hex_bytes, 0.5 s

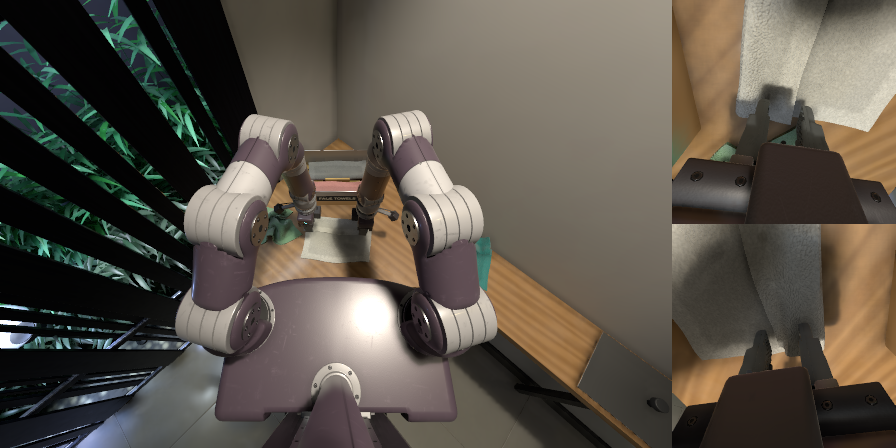R 98 816 400, 0 100 1, 7 -1 100, 31. L -96 816 413, 0 100 1, -8 1 -100, 31. Base. Head 0 63. Camera 1658, 0 89 45, 100 0 0

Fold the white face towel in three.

7DD6B86B18008008009268099646B2800800800930800800800800800
